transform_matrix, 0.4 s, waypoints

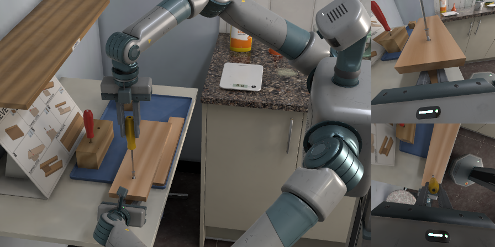R 610 101 277, 0 -1 -100, -99 -15 0, 27. L 610 104 30, 3 -91 -41, -100 -4 0, 18. Base. Camera 201 1258 1136, 17 -81 -56, -98 -21 0
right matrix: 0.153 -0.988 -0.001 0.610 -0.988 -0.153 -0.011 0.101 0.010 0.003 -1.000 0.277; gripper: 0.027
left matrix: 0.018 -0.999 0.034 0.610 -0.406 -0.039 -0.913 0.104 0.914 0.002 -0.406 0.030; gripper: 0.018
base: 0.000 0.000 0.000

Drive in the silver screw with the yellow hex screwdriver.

right matrix: 0.056 -0.998 0.004 0.611 -0.998 -0.056 -0.013 0.101 0.014 -0.003 -1.000 0.274; gripper: 0.017
left matrix: 0.018 -0.999 0.041 0.610 -0.419 -0.045 -0.907 0.104 0.908 -0.001 -0.419 0.029; gripper: 0.000
